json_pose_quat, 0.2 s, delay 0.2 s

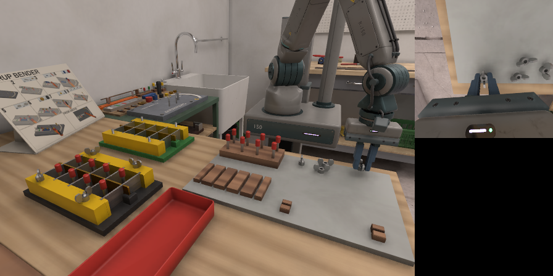R 369 274 40, 0 0 -100, 8 -100 0, 16. Base. Camera 1043 167 371, -81 -43 -40, -46 89 -3
{"arm": {"position": [0.369, 0.274, 0.040], "rotation": [0.002, 0.999, 0.040, 0.002], "gripper": 0.016}, "base": [0.000, 0.000, 0.000]}

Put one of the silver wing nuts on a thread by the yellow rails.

{"arm": {"position": [0.368, 0.229, 0.110], "rotation": [0.002, 0.999, 0.037, 0.002], "gripper": 0.000}}
